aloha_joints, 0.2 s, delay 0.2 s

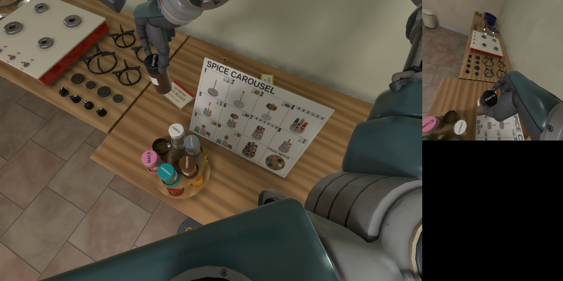R joints 110 47 -96 128 -104 62 -109, 451 -5 427, -6 20 -98, 94 35 1, 22, tips 15 20 124, 15 71 125, 7 45 63, -10 42 56, -22 42 51. Torso joints 812. Base. Head -17 66. Camera 109 -23 730, 39 -12 -91, -30 -95 0
[1.920, 0.824, -1.673, 2.227, -1.811, 1.081, -1.903, 0.23, 0.015, 0.020, 0.124, 0.015, 0.071, 0.125, 0.007, 0.045, 0.063, -0.010, 0.042, 0.056, -0.022, 0.042, 0.051, 0.812, 0.000, 0.000, 0.000, -0.302, 1.149]

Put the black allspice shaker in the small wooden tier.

[1.919, 0.819, -1.673, 2.222, -1.810, 1.082, -1.902, 0.07, 0.017, 0.042, 0.119, 0.018, 0.050, 0.119, 0.007, 0.045, 0.062, -0.010, 0.041, 0.057, -0.021, 0.042, 0.051, 0.812, -0.025, -0.047, -0.001, -0.299, 1.149]
